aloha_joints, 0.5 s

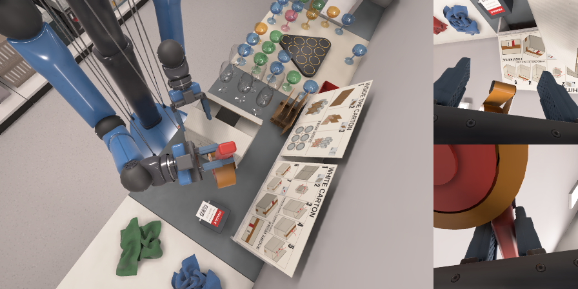R joints 2 31 101 79 -64 -39, 665 -35 637, 46 87 17, -89 44 15, 26. L joints -33 12 138 -14 -106 10, 488 10 459, 69 -17 -70, 25 97 0, 89. Torso joints 821. Base. Camera 728 -170 1105, -19 26 -94, 66 75 7
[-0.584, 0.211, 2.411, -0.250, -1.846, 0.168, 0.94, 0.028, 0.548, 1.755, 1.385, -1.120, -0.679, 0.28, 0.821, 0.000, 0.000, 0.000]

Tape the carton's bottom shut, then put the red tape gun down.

[-0.586, 0.211, 2.412, -0.250, -1.847, 0.168, 0.94, 0.036, 0.685, 1.598, 1.554, -1.327, -0.992, 0.00, 0.821, 0.000, 0.000, 0.000]
